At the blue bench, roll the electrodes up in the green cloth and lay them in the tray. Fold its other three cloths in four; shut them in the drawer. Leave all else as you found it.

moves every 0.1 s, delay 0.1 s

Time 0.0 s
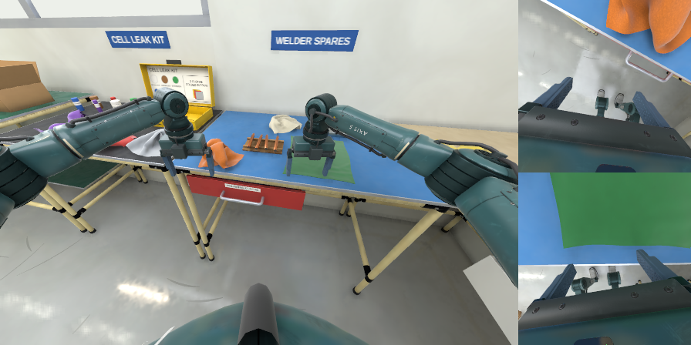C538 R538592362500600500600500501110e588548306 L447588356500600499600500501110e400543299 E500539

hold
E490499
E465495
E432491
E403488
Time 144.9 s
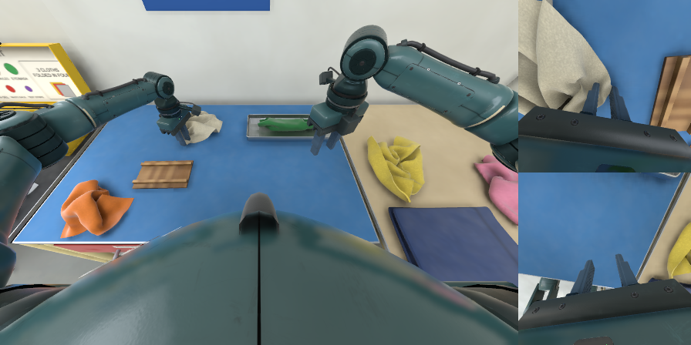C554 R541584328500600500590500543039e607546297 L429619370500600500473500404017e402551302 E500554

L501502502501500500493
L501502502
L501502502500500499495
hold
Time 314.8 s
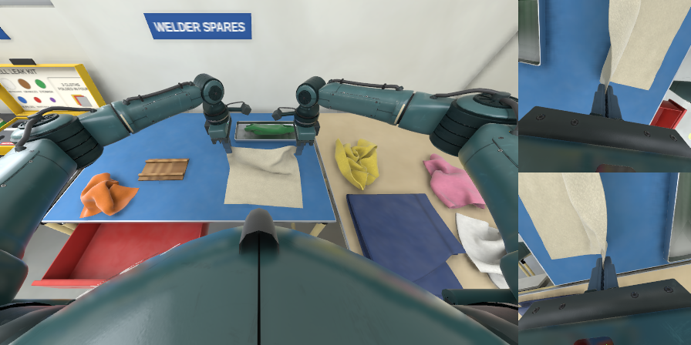C551 R534611361503600500500500600002e587543309 L473609361511599499500499400002e414552307 E500552

R500508514 L500508513
R500505510 L500505509
R500503505 L500502505
hold
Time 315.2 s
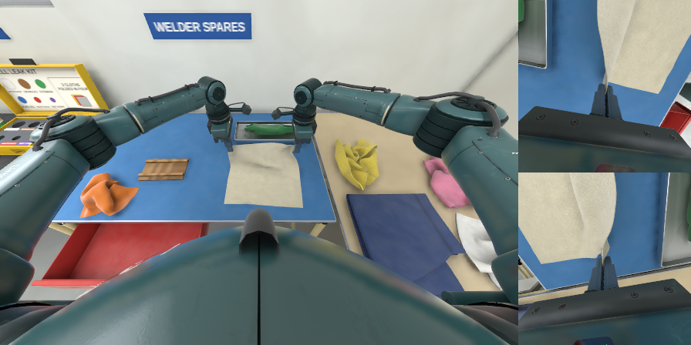C551 R534614366503600500500500600002e582546310 L473612366511599499500499400002e419553309 E500552

R500500500
hold
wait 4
R500498496502500500500 L499499497502500500500
R501497492503501499500 L499498493504501500500e487495497
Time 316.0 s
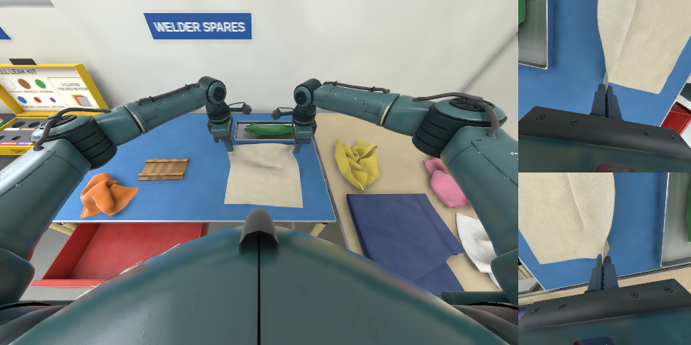C551 R534614366503600500500500600002e581546310 L473612366511599500500500400002e419553309 E500552

R502496487504502499500e515493495 L500496488505502500500e482496494
R502495484505503498500 L499495484506503500500
R502495482506503498500 L499497483507503500500
R502497482506503498500 L499499483508503500500
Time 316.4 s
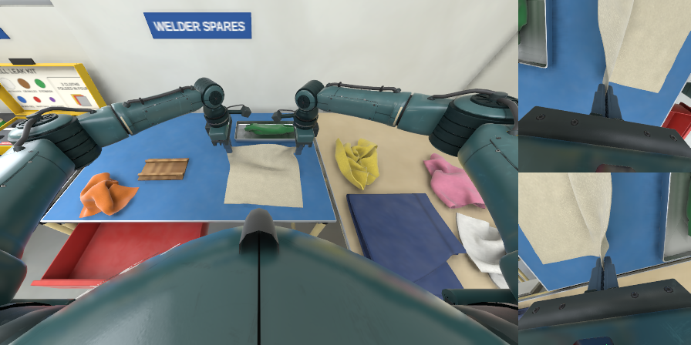C551 R535612361505600506502493600002e587543308 L473610361511599507498507400002e412552306 E500552

R501498482507503499500 L500500484508502499500
R501500482507502499500 L499502484508501499500
R501502482507501498500 L499504484508500499500
R501504483507501498500 L499505483508500500500
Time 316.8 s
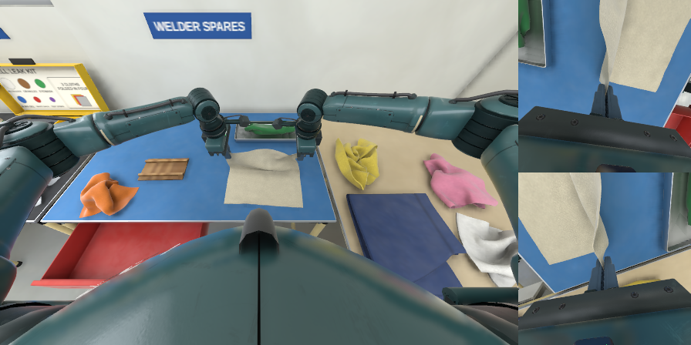C551 R535611354507598517506483598002e594542305 L473610354512598519495519402002e404552302 E500552

R501505483508500498500 L500506484507500500500
R502506482508500498500 L499506484508500500500
R501506482507500498500 L499506485508500499500
R500506483507501498500 L500507485508500499500
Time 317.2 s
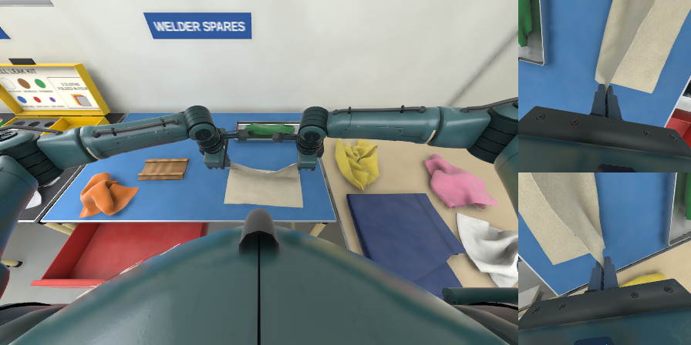C551 R536614345510595529505470595002e599543302 L472613346512594532495532405002e397555297 E500552

R500507484508501498500 L499508486508500500500
R500507485508501498500e502502499 L500509485508500500500
R500509484508501498500 L499510486508500499500
R500509485508500498500 L499510486507500499500
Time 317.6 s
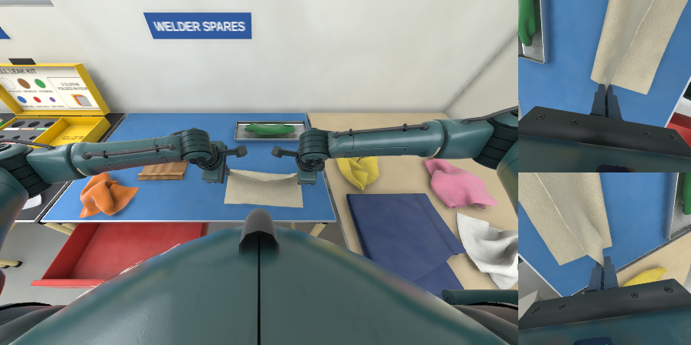C551 R536616339513591538506461592002e599544302 L472616341512590541495542409002e395557294 E500552

R500511485508500498500 L499510487507500500500
R500511486509501498500 L500511487508500500500e496508493
R500512485508501499500 L500512487508500499500
R499512486508500499500 L500511488507500499500
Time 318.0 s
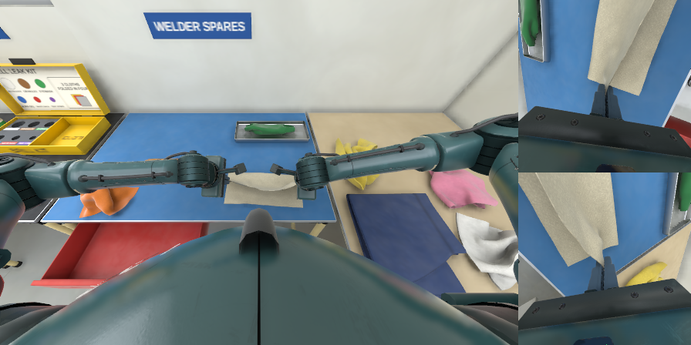C551 R536620333516585549505449586002e599548302 L472620335513585551495552415002e393561291 E500552

R500513487507500499500 L499512488506500500500
R500513488506500499500 L499513489506500500500
R500512489506500499500 L500512491505500500500
R500511490505500500500 L500511492504500500500
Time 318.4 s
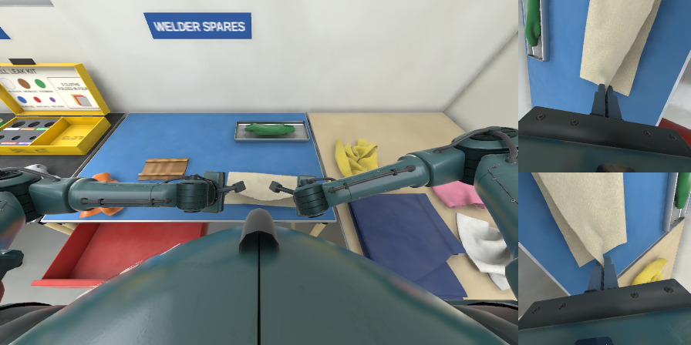C551 R536626326517579559505440580002e596556301 L472626329514579560496561421002e392567286 E500552

R500509493504500500500 L500509493503500500500
R500506496 L500506496503500500500
R500503498 L500503498
hold
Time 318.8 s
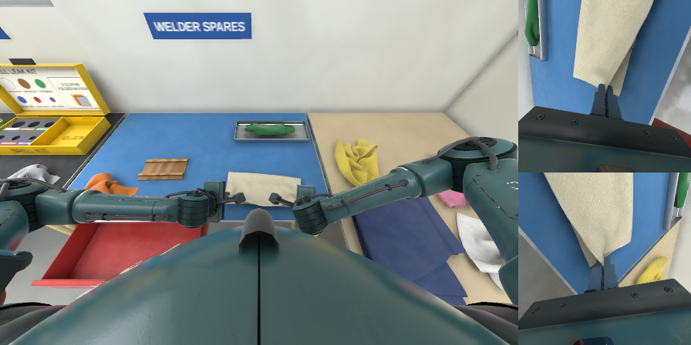C551 R536630324517576563505436577002e595559301 L472629327514576563496564424002e392570285 E500552

hold
hold
R501496501501500500500
R501493502
R501491504
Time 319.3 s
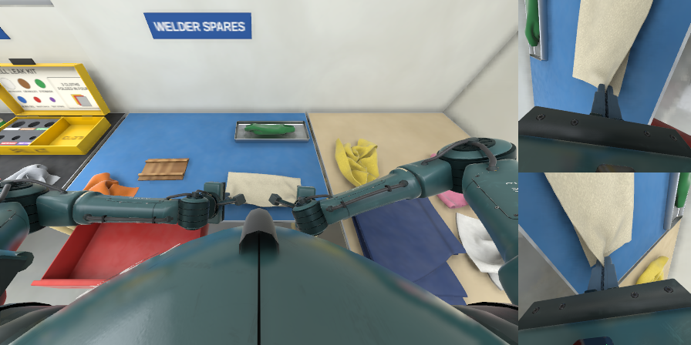C551 R536629324517576563505436576002e596559301 L472630327514576563496564423002e392570285 E500552

R501491506
R501494508
R502498509e500493502
R502502508
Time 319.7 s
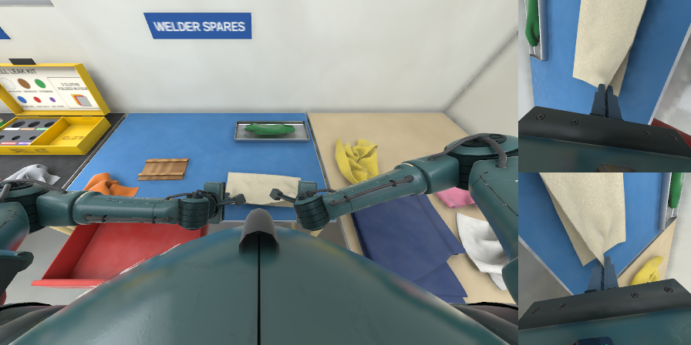C551 R537626326517576563505435576002e597556301 L472630327514576563496564423002e392570285 E500552

R501505505
R500507502
R500507498
R500507497
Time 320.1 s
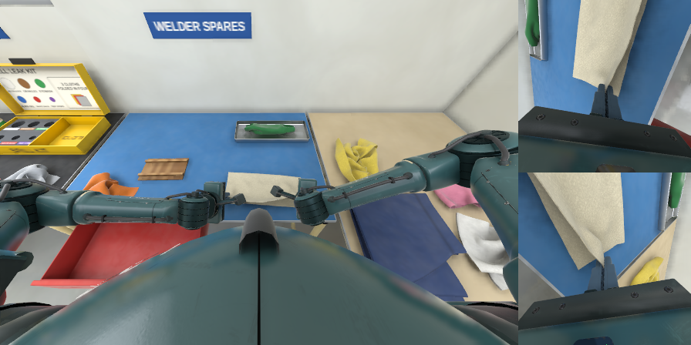C551 R537628328517576563505435576002e596556301 L472629327514576563496564423002e392570285 E500552

R500505497
R500503498
hold
hold
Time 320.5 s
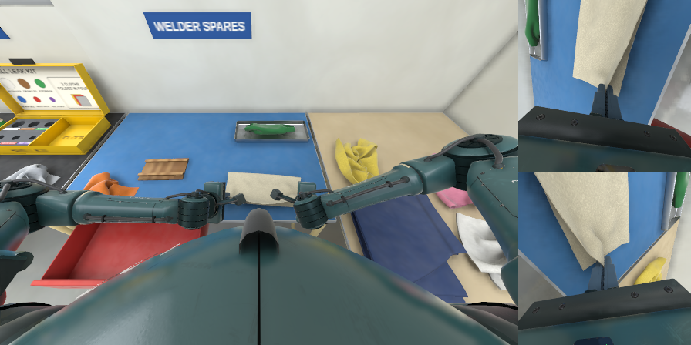C551 R537630327517576563505435576002e596557301 L472629327514576563496564423002e392570285 E500552

hold
R500499501500500500511 L500499502500500500511
R500497503500500500520 L500497503500500500520
R501496504 L500496504
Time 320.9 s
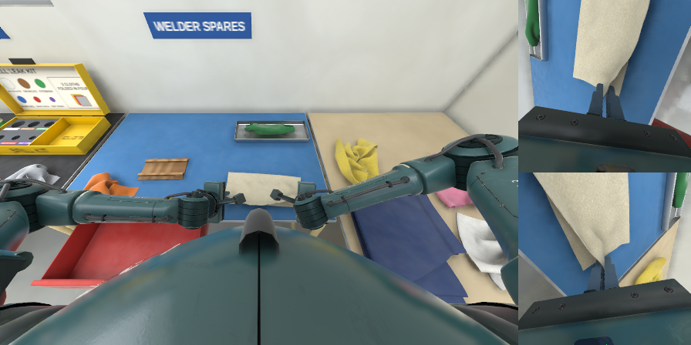C551 R537629327517576563505435576007e596557301 L472629328514576563496564423012e392570285 E500552

R501497504 L500496503
R500498498 L500498498
R500499491 L499499492
R501500485 L498500486
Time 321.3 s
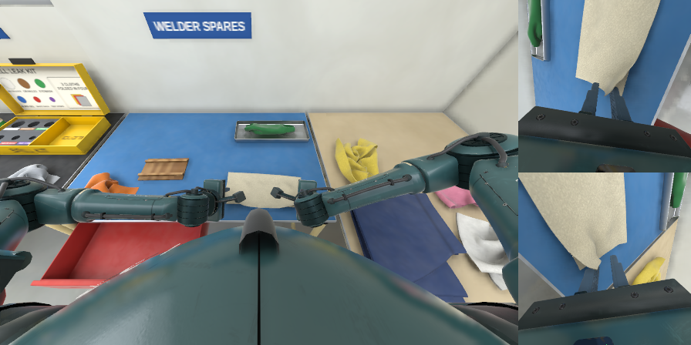C551 R537628327517576563505435576022e597556301 L472628327513576563496564423022e392569285 E500552

R502500482499500500500 L498500483
R503500484497500500500 L497501484497500500500
R504500488495500501500 L496500489495500500500
R505498491493499502500 L495497492493500500500
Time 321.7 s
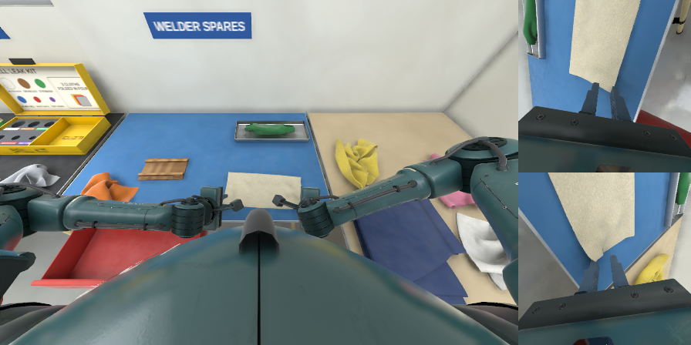C551 R538628321516577561505437578022e598558300 L470628321514578561496562422022e390570283 E500552

R506496492491499502500 L494495493491500501500e495487503
R506494494490499502500 L494494494490500501500
R506493496492499501500 L494494496491500500500
R506494497494500501500 L495495497494500500500
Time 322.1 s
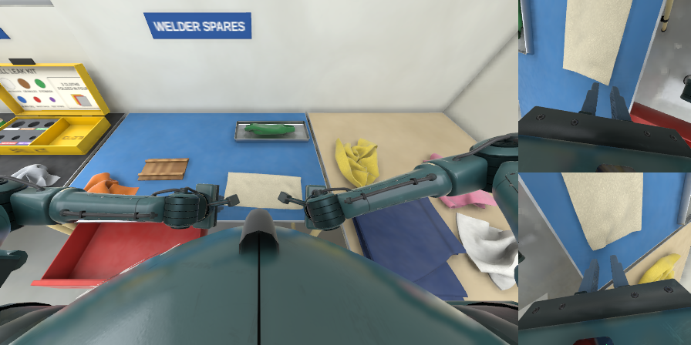C551 R541626318513585551505448585022e603554297 L468626318513585551495552415022e388566283 E500552

R504495499495500501500 L496495499495500500500
R501496500496502502500 L496496501495498501500
R501496502496505504503 L494495503494495501504
R501494504495509506500e503492498 L491493504493493501500
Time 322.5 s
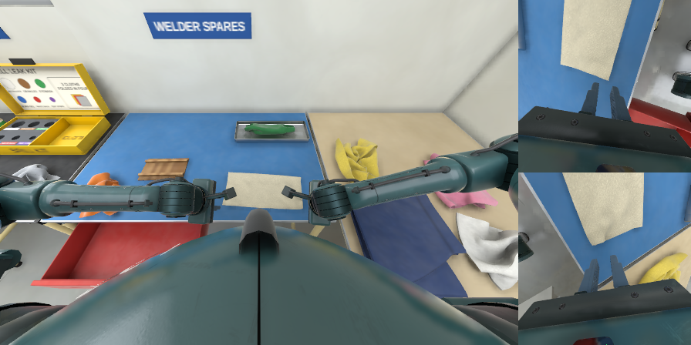C551 R542624317512589545508454589022e606551296 L466624318512589544497545411022e386562283 E500552

R500492505494512507504 L488490506491491501504
R499492505493513508500 L486489507489490501500
R499493505493513508500 L484489508489489501503
R499493505493513508500 L483489507489489501500
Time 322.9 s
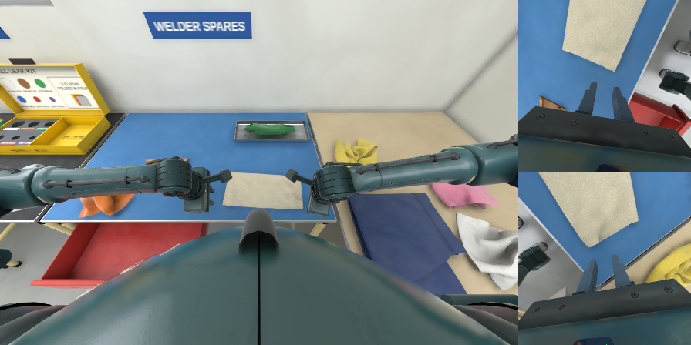C551 R542621319509593534528464589027e609548294 L461619320505594532509532406032e386558285 E500552

R499493505493513508503 L482489507489489501503
R499495505493512508500 L482489508489490500500
R499496506493512508500 L481489509490490500500
R499498506494513508500 L480489510492491498500
